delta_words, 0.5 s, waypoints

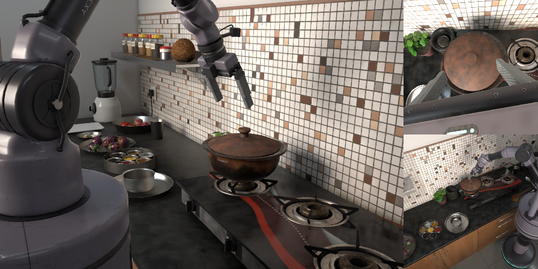R 89 199 1124, 36 87 32, 66 1 -75, 110. Camera 559, 0 26 97, 100 0 0

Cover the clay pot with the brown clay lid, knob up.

done
